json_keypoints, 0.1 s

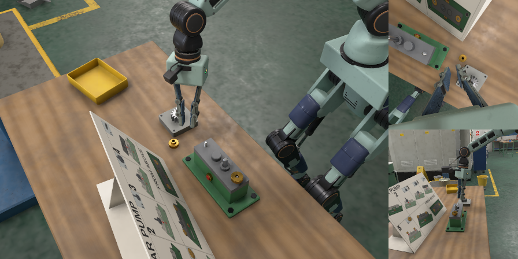R 636 -24 95, 11 17 -98, 76 -65 -3, 19. Camera 926 619 840, -29 -60 -75, -89 45 -1
{"arm": {"points": [622.1, -44.5, 212.8, 621.0, -10.9, 95.9, 650.7, -36.3, 94.9]}}

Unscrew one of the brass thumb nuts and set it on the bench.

{"arm": {"points": [622.3, -55.8, 210.9, 631.7, -7.9, 99.1, 650.6, -46.4, 92.6]}}
